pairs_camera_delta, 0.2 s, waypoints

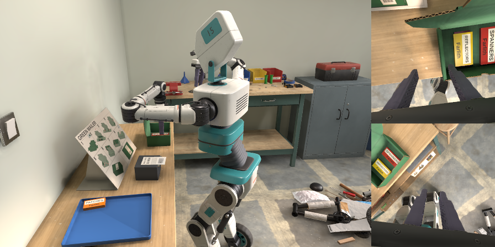R 84 -257 1735, -12 94 32, 77 -12 63, 28. L -140 37 1529, 2 93 36, -6 -36 93, 68. Base. Camera 698, -3 -93 -36

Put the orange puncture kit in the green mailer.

R: position x=+0 y=-1 z=+0 rotation rx=+0.0 ry=+0.0 rz=+0.1 | L: position x=+2 y=+19 z=-51 rotation rx=-0.4 ry=-0.8 rz=-0.6 | base forward=+0 left=+0 turn_left=+0.0
